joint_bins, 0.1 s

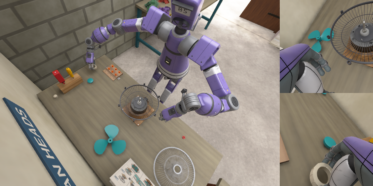R joints 45 66 -56 42 134 -55 -92, 391 -549 50, 0 0 -100, 80 61 0, 46, tips 15 15 124, 24 76 126, 6 75 125, -10 42 56. L joints 46 65 -22 120 77 -91 6, 379 277 285, -22 14 -97, -80 54 26, 46, tips 15 -16 124, 24 -77 126, 6 -77 126, -10 -40 66. Torso joints 522. Base. Camera 745 309 1040, -41 -30 -86, -70 71 8

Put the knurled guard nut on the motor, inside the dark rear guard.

136 129 126 139 118 122 133 82 128 128 128 128 128 128 128 128 128 128 128 128 128 128 128 128 128 128 128 122 128 128 128 128 128 128 128 128 128 128 128 128 128 128 128 128
